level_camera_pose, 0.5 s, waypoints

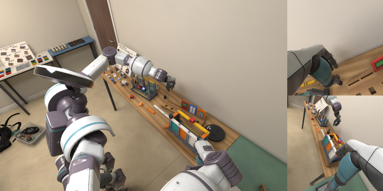R 183 722 296, 0 100 0, 13 0 99, 119, tips 21 -14 152, 30 130 154, 6 130 154. L 139 876 995, -3 100 8, -64 4 -77, 23, tips 22 -36 153, 30 -79 154, 6 -80 154. Camera 1065, -7 68 73, 99 11 0
R546681324500600500513500599119t500500500i500500500m500500500 L535719499497600508436504423023t500500500i500500500m500500500

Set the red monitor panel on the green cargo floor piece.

R546680324500600500513500599119 L560721474502600504436504423023
